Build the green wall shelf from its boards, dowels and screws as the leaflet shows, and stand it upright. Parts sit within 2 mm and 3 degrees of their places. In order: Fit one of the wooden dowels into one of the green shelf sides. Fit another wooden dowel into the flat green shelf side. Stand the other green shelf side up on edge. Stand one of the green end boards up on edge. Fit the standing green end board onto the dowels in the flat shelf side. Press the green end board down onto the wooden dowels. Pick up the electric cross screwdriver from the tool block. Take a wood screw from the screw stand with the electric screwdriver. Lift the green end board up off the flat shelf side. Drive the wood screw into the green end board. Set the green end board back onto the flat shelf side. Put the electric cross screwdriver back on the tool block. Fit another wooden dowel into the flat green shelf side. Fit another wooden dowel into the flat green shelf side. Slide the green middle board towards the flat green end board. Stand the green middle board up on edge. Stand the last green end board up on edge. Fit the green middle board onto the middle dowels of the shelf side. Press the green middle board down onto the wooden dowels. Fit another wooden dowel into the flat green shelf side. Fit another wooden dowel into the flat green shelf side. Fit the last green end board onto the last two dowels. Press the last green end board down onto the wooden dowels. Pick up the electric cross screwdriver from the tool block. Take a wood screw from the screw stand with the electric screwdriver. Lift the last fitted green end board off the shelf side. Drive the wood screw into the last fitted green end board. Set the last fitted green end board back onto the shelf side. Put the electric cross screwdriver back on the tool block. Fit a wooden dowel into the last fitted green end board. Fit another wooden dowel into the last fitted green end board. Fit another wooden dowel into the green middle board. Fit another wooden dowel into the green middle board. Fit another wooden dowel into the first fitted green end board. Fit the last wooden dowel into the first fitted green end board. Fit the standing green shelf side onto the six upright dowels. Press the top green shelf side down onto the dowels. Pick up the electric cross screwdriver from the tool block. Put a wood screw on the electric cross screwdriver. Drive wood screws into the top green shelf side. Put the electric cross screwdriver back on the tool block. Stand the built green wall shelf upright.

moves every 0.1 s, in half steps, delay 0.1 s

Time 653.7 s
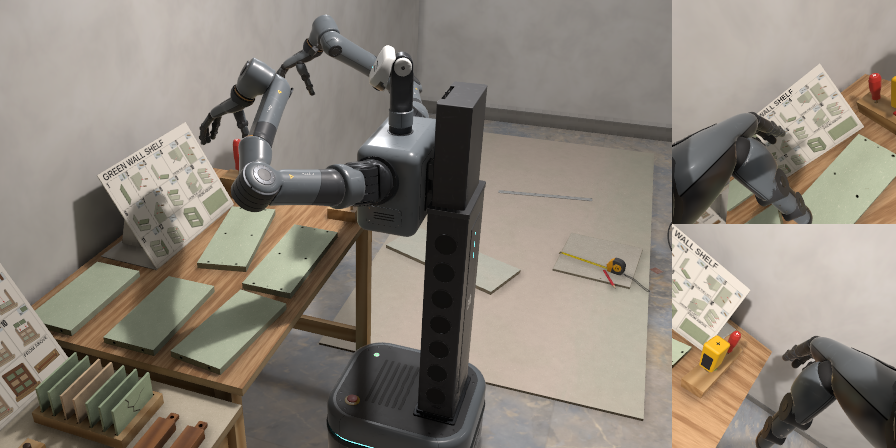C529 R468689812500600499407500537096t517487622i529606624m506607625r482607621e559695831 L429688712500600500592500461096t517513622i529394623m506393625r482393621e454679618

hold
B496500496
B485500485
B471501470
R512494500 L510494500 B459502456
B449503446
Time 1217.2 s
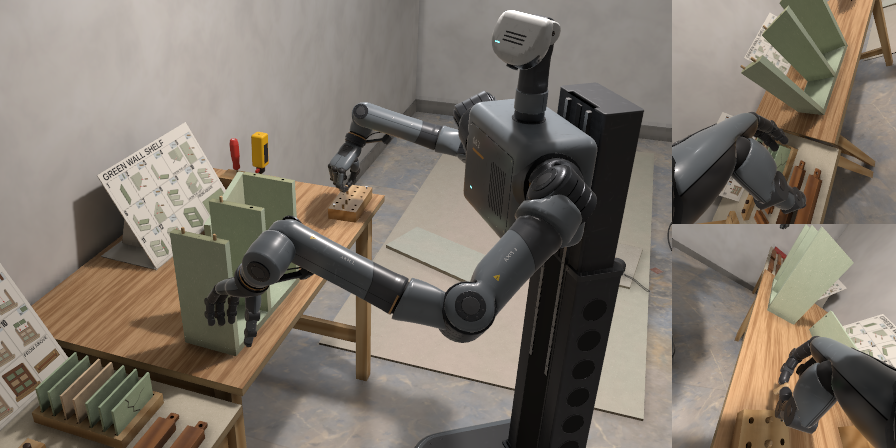C529 R505740736500600501429500429000t516535607i524553609m506545564r486542557e597700714 L450712535484598487556498417070t517497624i527410625m506410625r484410621e553687507

R461440415t503509496i499490493
R461440415498502499500t503508497i500491494
R462440417t502506498i499492495
R462440417i499493496
R459440417
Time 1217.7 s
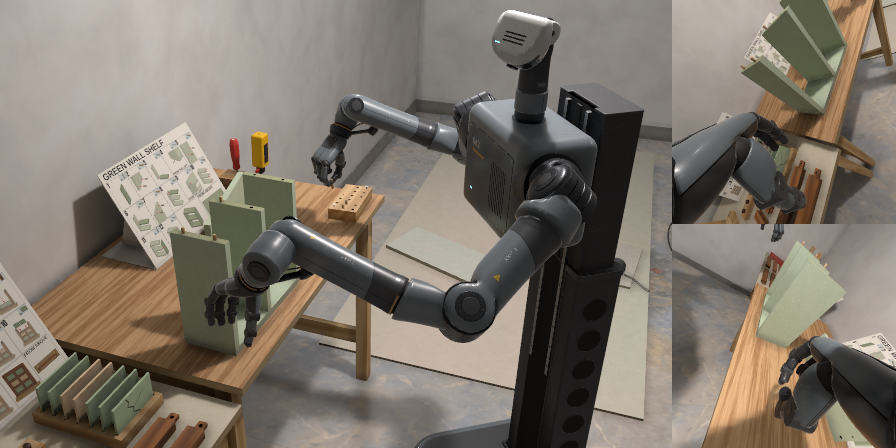C529 R494724714500600500429501430000t517535607i524553609m506545564r486543556e591699716 L450712535484598487556498417070t517497624i527410625m506410625r484410621e553687507

R459442417
R461442415499502502500
R462440417
R462440417
R461440418i499492495
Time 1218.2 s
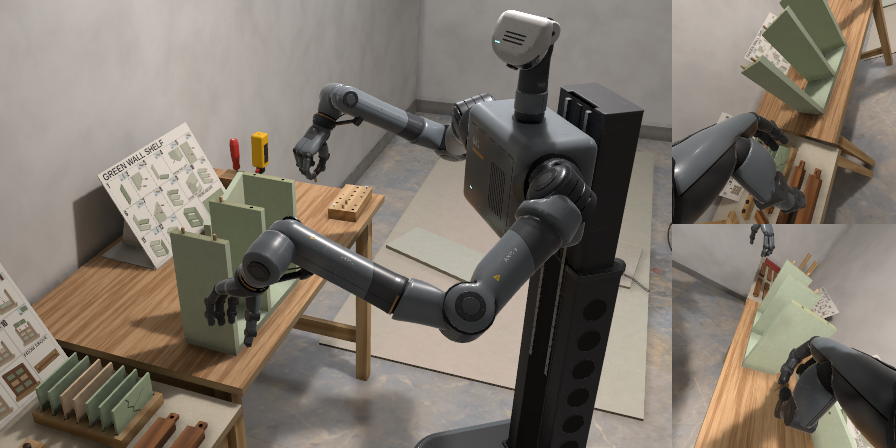C529 R482708691500600500428500431000t517535607i524553609m506545564r486543556e578696719 L450712535484598487556498417070t517497624i527410625m506410625r484410621e553687507

R459440417t502507497i499492494
R461440415500502500500t502508496i499491493
R462442417t503510496i499489493
R461442415t503511495i499488492
R459444414t503513495i499487491
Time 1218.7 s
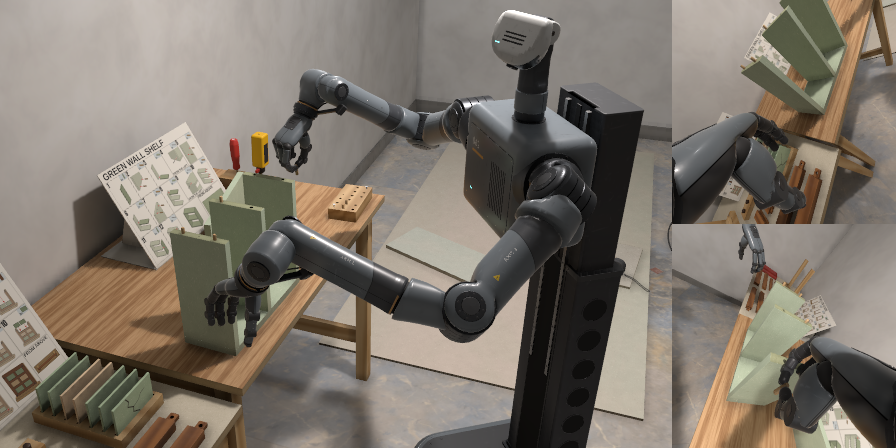C529 R471692669501600501428501431000t516535607i524553609m506545564r486543556e557686719 L450712535484598487556498417070t517497624i527410625m506410625r484410621e553687507

R459446414498502503500t504513494i499487490
R457450413
R456454412
R457460410
R458480412
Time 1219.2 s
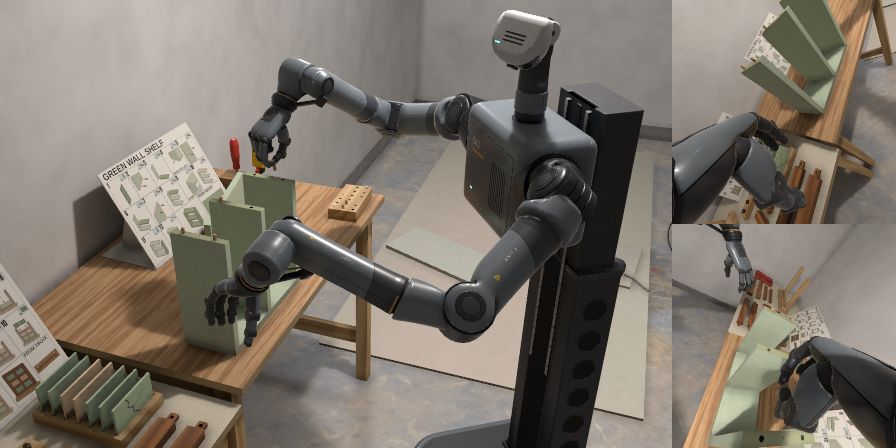C529 R459679645500600501427501432000t517535608i524553609m506545564r486543556e535676711 L450712535484598487556498417070t517497624i527410625m506410625r484410621e553687507

R459508417499502502500
R462532424
R469546435
R478550454
R488546475
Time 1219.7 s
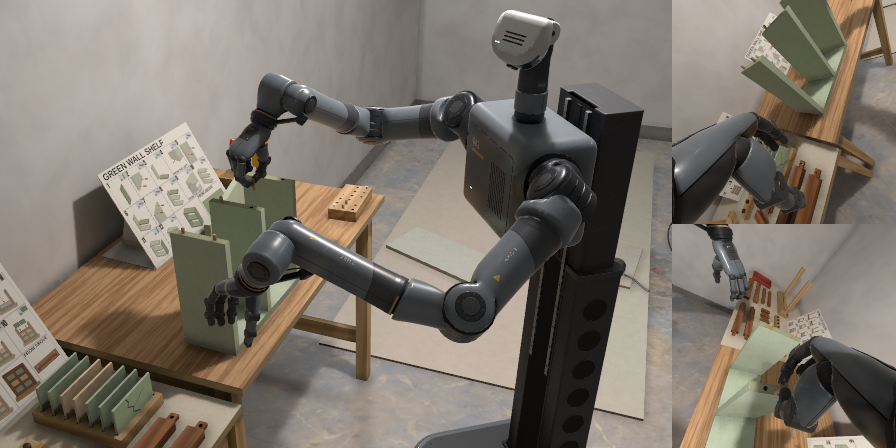C529 R450686627500600501426501432000t517535608i524553609m506545564r486543556e525678700 L450712535484598487556498417070t517497624i527410625m506410625r484410621e553687506

R495532489t503511495i499488491
R499516497t503507497i500491494
Rt502505498i499493495
hold
hold
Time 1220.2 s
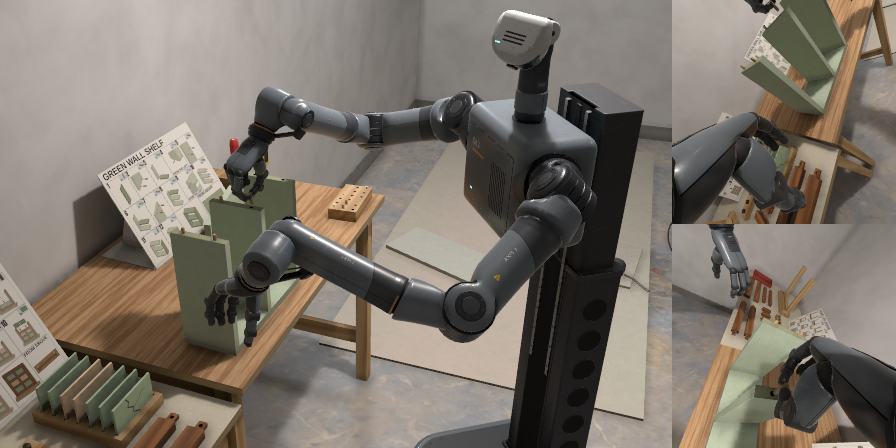C529 R449691626500600500426500432000t517535608i524553609m506545564r486543556e525680699 L450712535484598487556498417070t517497624i527410625m506410625r484410621e553687507

R500506500t502506498
R498514499i499492495
R498514499
R500510500
R500508500
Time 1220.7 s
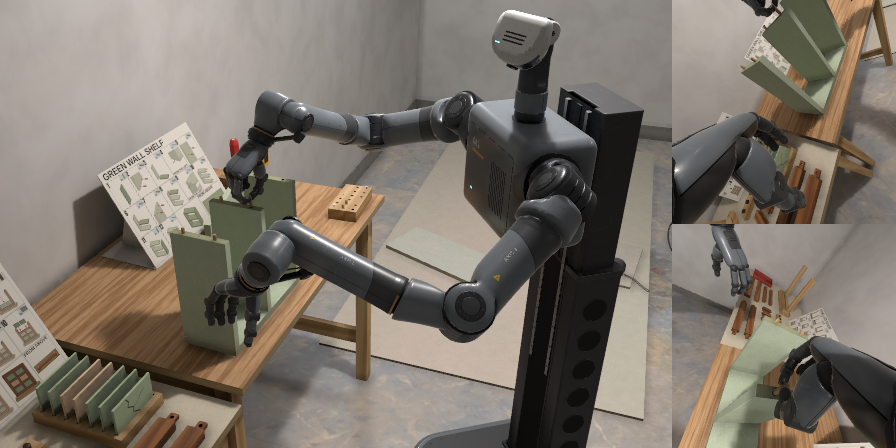C529 R449693625500600500427500432000t517535608i524552609m506545564r486543556e526681699 L450712535484598487556498417070t517497624i527410625m506410625r484410621e553687507

R500508500
R500510500
R500512500t503508497i500492495
R500512500t503510496i499491494
Rt503512495i499490493
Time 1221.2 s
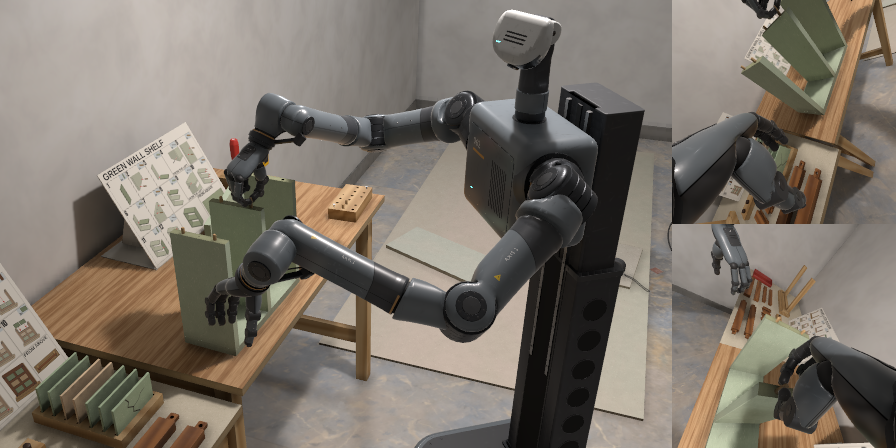C529 R449695625499600500426499432000t517534608i524552609m506545564r486543556e526681699 L450712535484598487556498417070t517497624i527410625m506410625r484410621e553687507

Rt503513494i499489492
Rt503515494i499487491
Rt502512495i499490493
R500504500t501504499i500496498
R500500500t500499500i500501500
Rt500498500
R498496499t500498500i500502500
R498482496t500498500i500503500
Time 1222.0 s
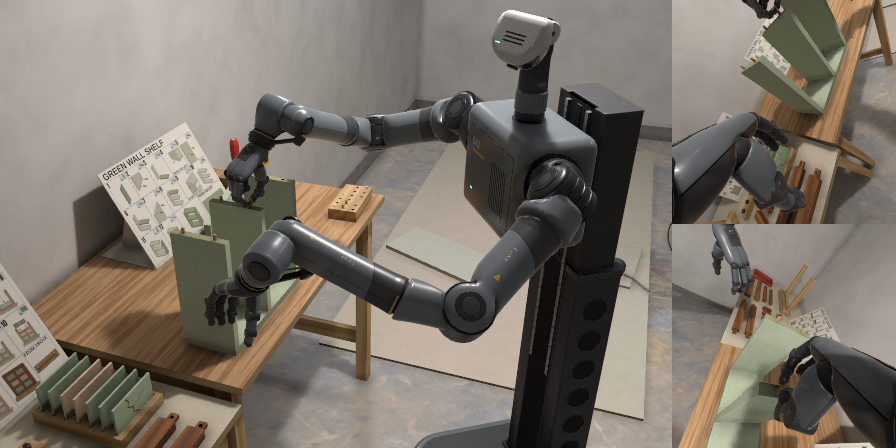C529 R449694625500600500426500432001t516532608i525553609m506545564r486543556e526681699 L450712535484598487556498417070t517497624i527410625m506410625r484410621e553687507

R497470493t501495500i501508500m500500502r500499502
R493482488t501494500i501509500m500499505r500499505
R491502484t501497500m500498507r500499505
R495518489t500501500m500499508r500499505
R497524498t500503500r500499505
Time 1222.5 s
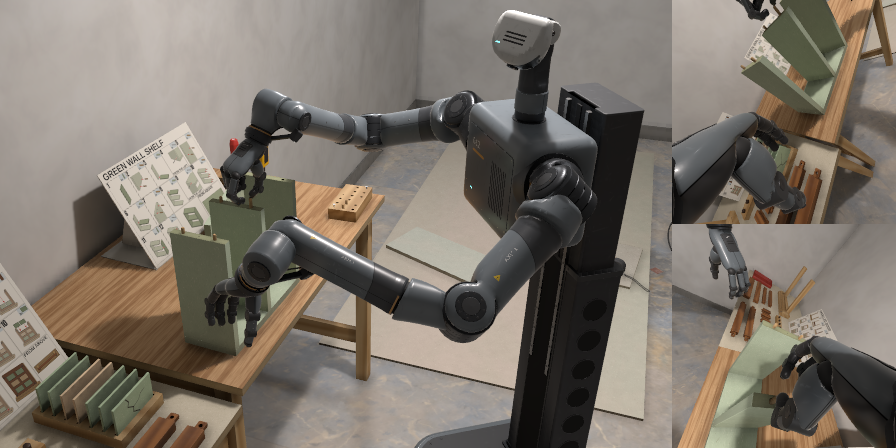C529 R447691623500600500427500432009t517527607i525563609m506543571r487542561e523680696 L450712535484598487556498417070t517497624i527410625m506410625r484410621e553687506

R499534502t500503501m500501504r500499505
R497542501r500499504
R494548498
R494550498m500500501
R495546497
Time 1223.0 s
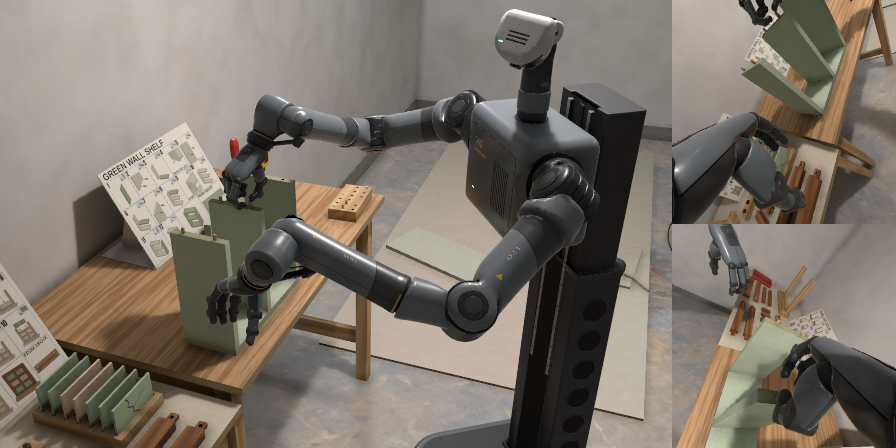C529 R448695623498600500426499432006t518531603i525563609m506544574r487540567e525682697 L451712535484598487556498417070t517497624i527410625m506410625r484410621e553687507

R493542496t500499505 L492506497
Rt500498507
hold
Rt500497508
R494546498t500496509
R496550499
hold
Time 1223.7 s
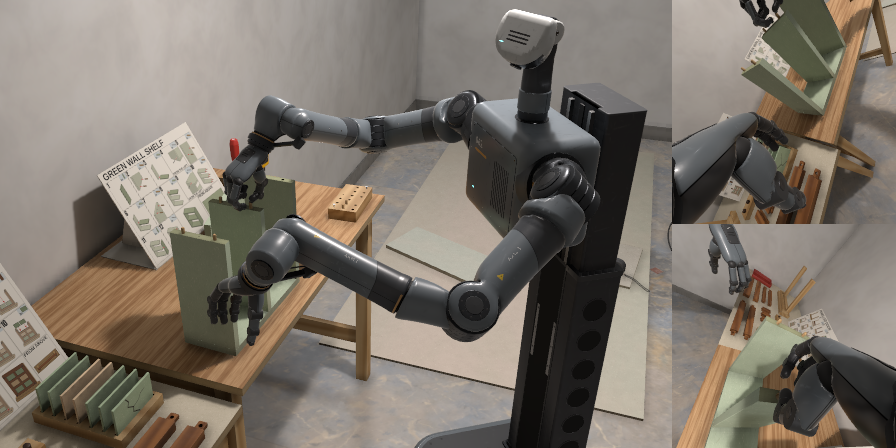C529 R448695623498600500426498432005t517532603i525563609m506544575r487540567e525682697 L451711535484598487556498417070t517497624i527410625m506410625r484410621e553687506

R494548498t501495509
R494548498t501494509 L488506499
Rt501493509
R494544498 L490508500
R492526497t501492509
R494504498t501492509
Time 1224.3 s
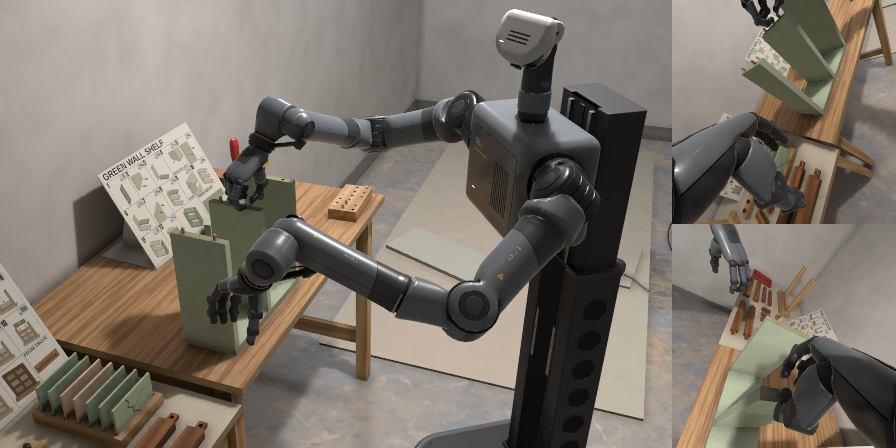C529 R448695623498600500426499432005t517532604i525563609m506544575r487540567e525682697 L451712535484598487556498417070t517497624i527410625m506410625r484410621e553687506

R499482509499502497500t501492509
R508464527
R526464561500506500500t500496502
R540476590500510500500t499504496 L502494504
R545488601500512500500t499505494
